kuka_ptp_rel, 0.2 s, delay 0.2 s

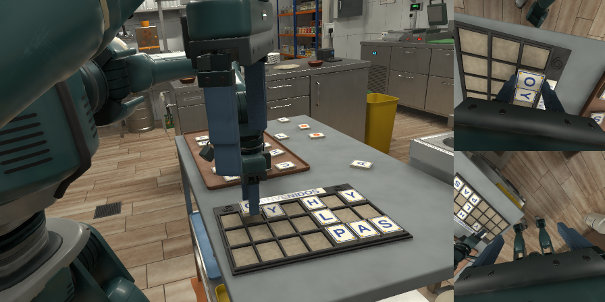R joints 99 21 -67 96 -78 115 -101, 412 -61 302, 0 0 -100, 0 -100 0, 110. L joints 89 66 -105 130 80 -78 -88, 333 245 45, -1 -1 -100, -45 89 0, 51. Torso joints 411. Base. Camera 488 -353 404, -29 89 -36, 96 28 -9

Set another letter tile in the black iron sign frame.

L: PTP_REL {A1 -1.11, A2 -0.50, A3 -0.62, A4 -0.94, A5 -1.88, A6 0.78, A7 0.00}
L: GRIP(40.9)
